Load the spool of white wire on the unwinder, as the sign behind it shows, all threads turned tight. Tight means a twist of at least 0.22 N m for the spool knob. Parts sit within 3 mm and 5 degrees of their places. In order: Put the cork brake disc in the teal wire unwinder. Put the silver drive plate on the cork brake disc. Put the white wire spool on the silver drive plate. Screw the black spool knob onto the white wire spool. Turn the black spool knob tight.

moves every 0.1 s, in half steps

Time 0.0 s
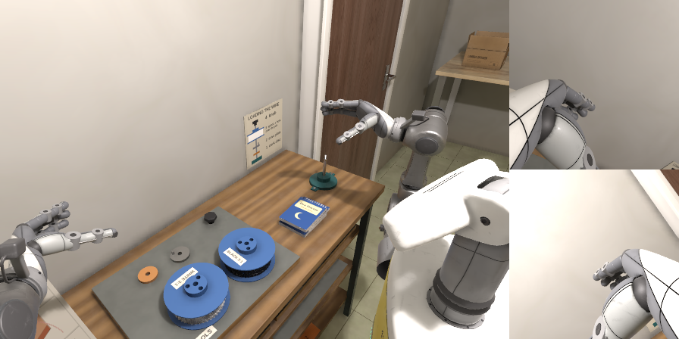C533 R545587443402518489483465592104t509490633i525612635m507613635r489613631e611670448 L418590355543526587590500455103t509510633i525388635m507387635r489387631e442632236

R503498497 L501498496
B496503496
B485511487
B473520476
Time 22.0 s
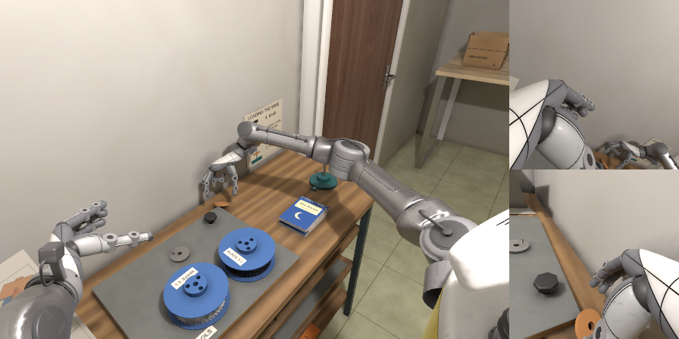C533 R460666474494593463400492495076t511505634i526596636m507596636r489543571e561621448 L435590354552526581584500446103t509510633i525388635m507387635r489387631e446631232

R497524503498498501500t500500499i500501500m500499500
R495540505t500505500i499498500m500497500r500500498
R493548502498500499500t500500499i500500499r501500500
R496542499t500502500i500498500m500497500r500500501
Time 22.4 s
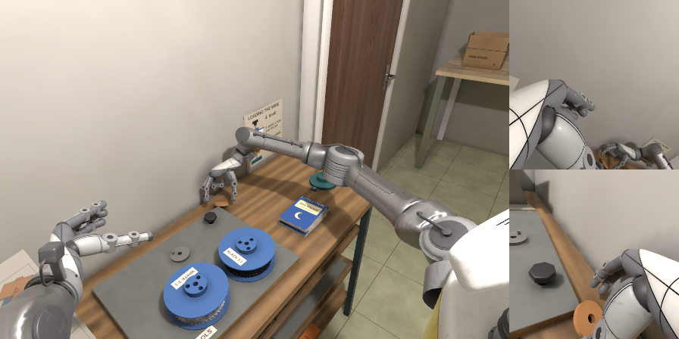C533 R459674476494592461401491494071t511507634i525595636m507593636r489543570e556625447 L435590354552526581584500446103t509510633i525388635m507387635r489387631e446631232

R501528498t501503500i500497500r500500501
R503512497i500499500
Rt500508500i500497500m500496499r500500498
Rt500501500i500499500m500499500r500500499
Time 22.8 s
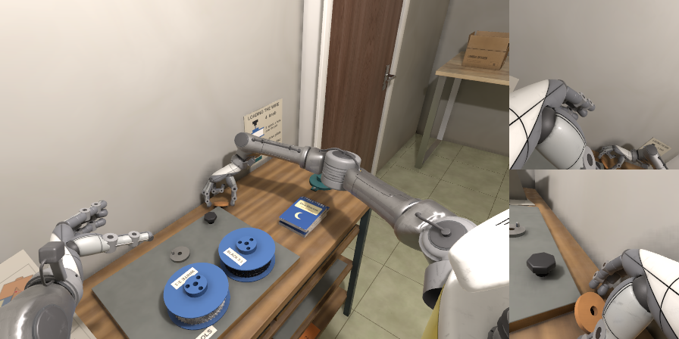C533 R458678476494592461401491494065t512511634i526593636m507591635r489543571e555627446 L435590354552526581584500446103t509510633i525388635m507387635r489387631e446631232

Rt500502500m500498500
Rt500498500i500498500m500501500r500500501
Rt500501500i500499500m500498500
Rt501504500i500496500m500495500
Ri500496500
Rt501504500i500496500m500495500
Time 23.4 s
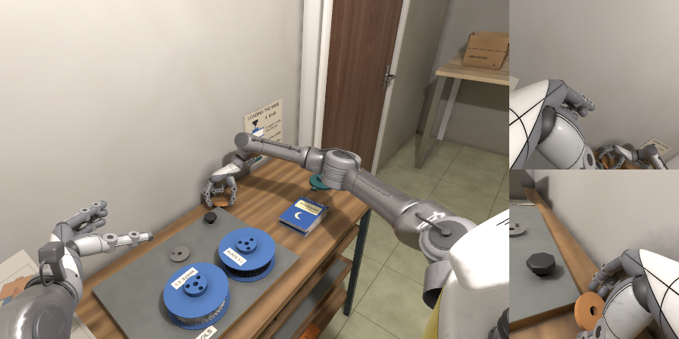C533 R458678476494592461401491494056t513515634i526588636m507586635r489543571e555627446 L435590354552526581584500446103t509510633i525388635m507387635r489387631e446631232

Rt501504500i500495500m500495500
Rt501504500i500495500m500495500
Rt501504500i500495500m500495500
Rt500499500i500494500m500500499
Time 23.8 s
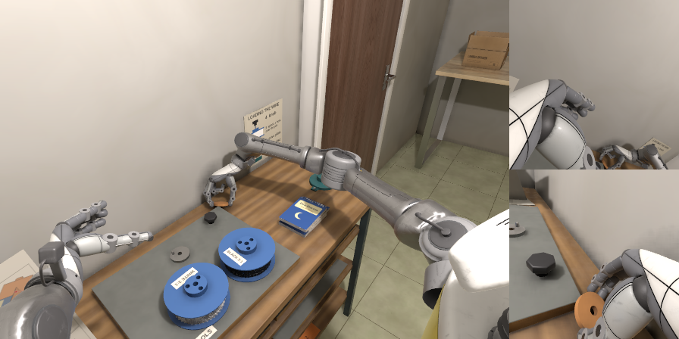C533 R458678476494592461401491494048t513518634i526583636m507581636r489543571e555627446 L435590354552526581584500446103t509510633i525388635m507387635r489387631e446631232

Ri500494500
Ri500494500
Rt500504499i500499499m500499500
Rt501510499i500498499m500496500r500500498
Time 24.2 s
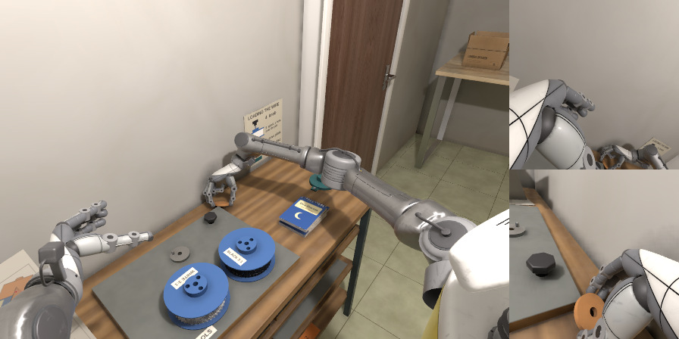C533 R458678476494592461401491494048t513516634i526578636m507582635r489543571e555627446 L435590354552526581584500446103t509510633i525388635m507387635r489387631e446631232

Rt501515498i499496499m500494499r500500497
Rt501514499i499493499r500500497
Rt501513499i499492499m500493499r500500497
Rt501512499r500500497
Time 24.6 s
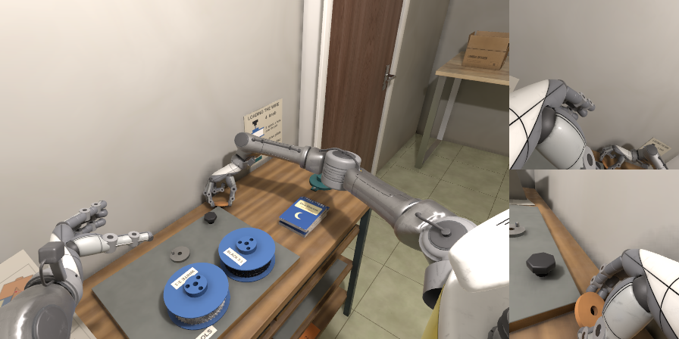C533 R458678476494592461401491494045t513519634i526579635m507581635r489543568e555627446 L435590354552526581584500446103t509510633i525388635m507387635r489387631e446631232

Rt501513498r500500497
Rt501513498r500501497
Rt501513498r500501497
Rt501513498r500501497
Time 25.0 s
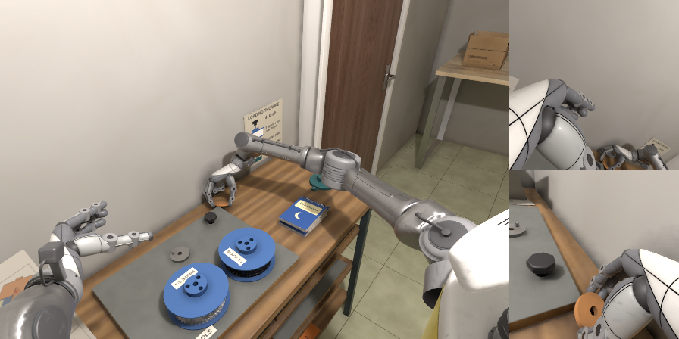C533 R458678476494592461401491494044t513519634i526578636m507580635r489544564e555627446 L435590354552526581584500446103t509510633i525388635m507387635r489387631e446631232

Rt501513498r500501497
R501496496t501513498
R501486496t501513498r500501499
R505474497t501513498r500502499
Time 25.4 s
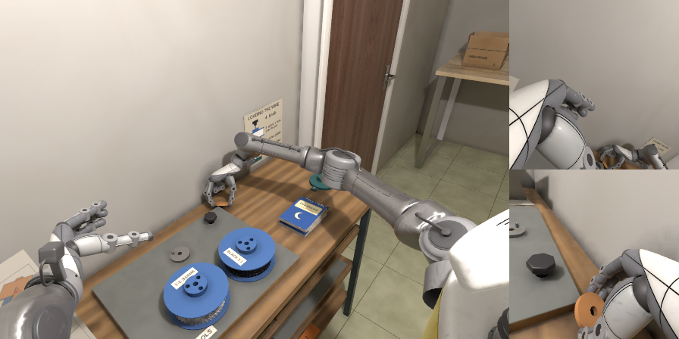C533 R458678476494592461401491494044t513519634i526578636m507580635r489545561e555627446 L435590354552526581584500446103t509510633i525388635m507387635r489387631e446631232

R515460500503502503500t501513498
R524452503507504506500t501513498e546478515
R541452508514510510500t501513498e580470525
R553456511521516514500t501513498
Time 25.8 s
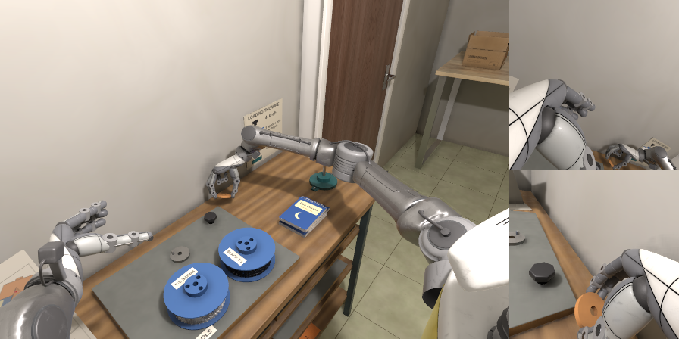C533 R463669477489594467401488498044t513519634i526578636m507580635r489547560e567622450 L435590354552526581584500446103t509510633i525388635m507387635r489387631e446631232

R557460510523522515500t501513498m500493498
R555466510523526515500t501513498
R554470509523526515500t501513498
R555474510521526514500t501513498
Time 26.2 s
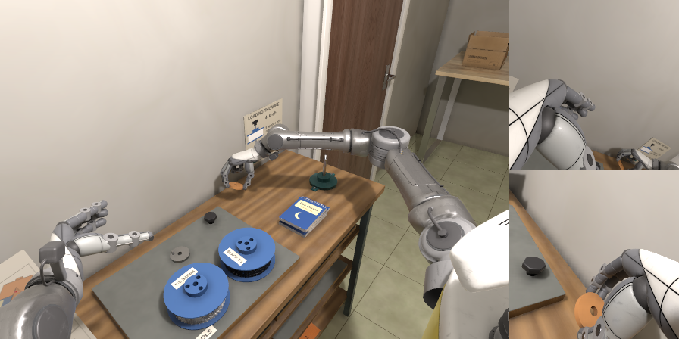C533 R474661481475596487404476512044t513519634i526578636m507580635r489547560e592612452 L435590354552526581584500446103t509510633i525388635m507387635r489387631e446631232

R555476512521526514500t501513498
R557476512521528514500t501513498i499494499
R559476511519528514500t501513498
R561476511518530511500t501513498
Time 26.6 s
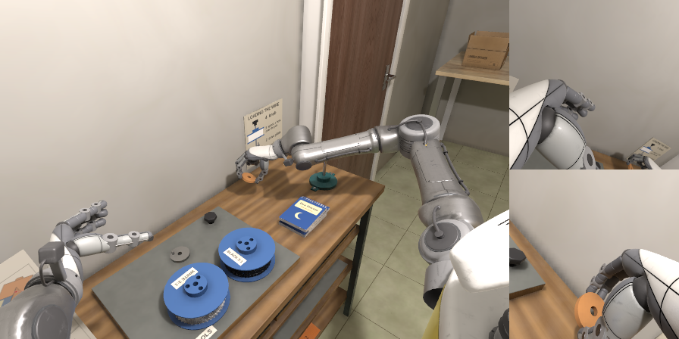C533 R485657485466594506410465525044t513519634i526578636m507580635r489547560e610604449 L435590354552526581584500446103t509510633i525388635m507387635r489387631e446631232

R565476514512534508500t501513498
R569474520507536504500t501513498
R572472525504538501500t501513498
R574472525502538499500t501513498
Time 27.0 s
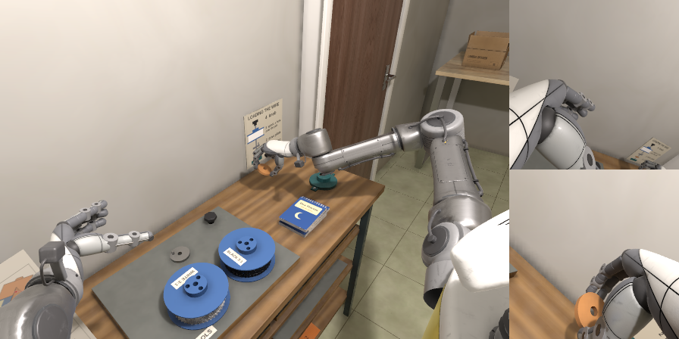C533 R500651490466591524421459546044t513519634i526578636m507580635r489547560e622598445 L435590354552526581584500446103t509510633i525388635m507387635r489387631e446631232

R573472523502538499500t501513498
R573474523502538499500t501513498
R574476523501538498500t501513498
R574478523497538495500t501513498
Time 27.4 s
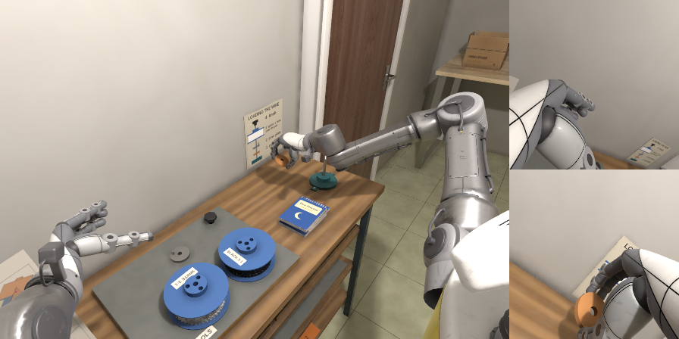C533 R516646495475591533437459566044t513519634i526578636m507580635r489547560e627585438 L435590354552526581584500446103t509510633i525388635m507387635r489387631e446631232

R568478524490536491500t501513498
R564480524485534487500t501513498
R560482523481532486500t501513498
R560484521479530486500t501513498e495480490
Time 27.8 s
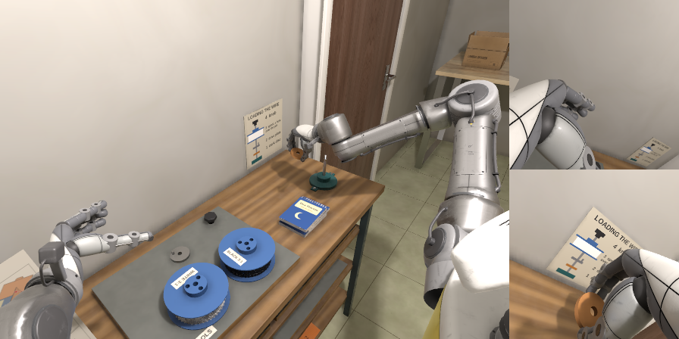C533 R530642501489595528453470583044t513519634i526578636m507580635r489547560e628577433 L435590354552526581584500446103t509510633i525388635m507387635r489387631e446631232

R562486522479530486500t501513498e491484493
R562486522482530484500t501513498
R564488524480528484500t501513498
R566494525479524486500t501513498
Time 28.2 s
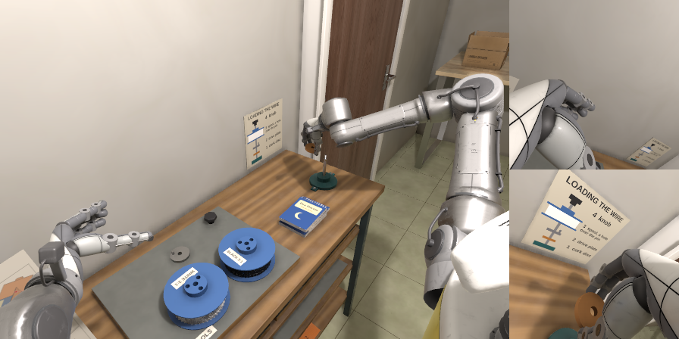C533 R544640506504599514470487595044t513519634i526578636m507580635r489547560e627573431 L435590354552526581584500446103t509510633i525388635m507387635r489387631e446631232

R564506523482518489500t501513498
R557518518488510490500t501513498
R537524510495504495500t501513498
R514524502t501513498
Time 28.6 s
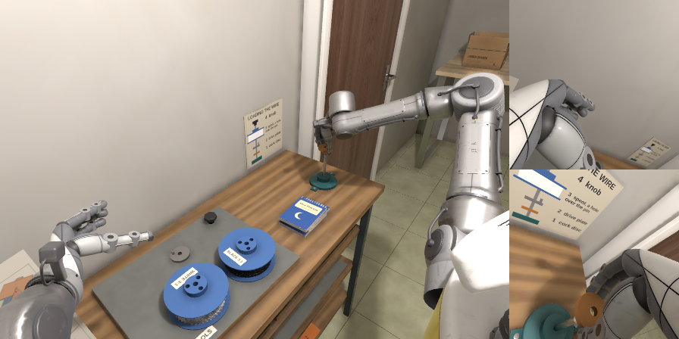C533 R555643510511599504478498597044t513519634i526578636m507580635r489547560e627572431 L435590354552526581584500446103t509510633i525388635m507387635r489387631e446631232

R503514497500502500500t501513498
Rt501513498
R501498496500500500500t501513498
Rt501513498
Rt501513498
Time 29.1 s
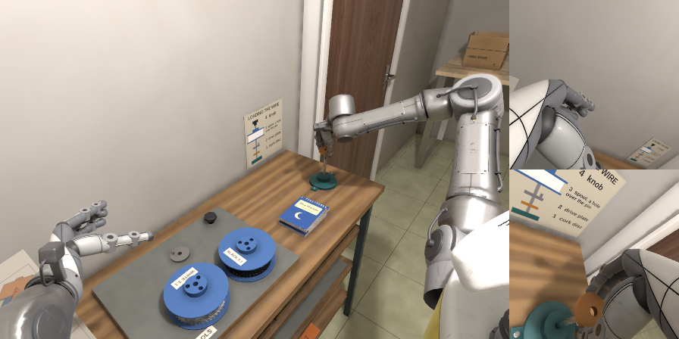C533 R556646510511599504479498598044t513519634i526578636m507580635r489547560e627573431 L435590354552526581584500446103t509510633i525388635m507387635r489387631e446631232

R501500498t501513498
R500504500t501513498
R502506501501500498500t501513498
R502506501t501513498
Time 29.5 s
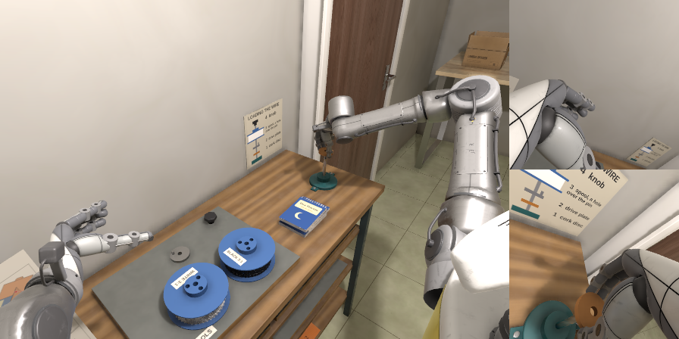C533 R556647510512599504479499598044t513519634i526578636m507580635r489547560e627574432 L435590354552526581584500446103t509510633i525388635m507387635r489387631e446631232

R501506498t501513498
R501506498498500499500t501513498
R501506498t501513498
R501506498t501513498
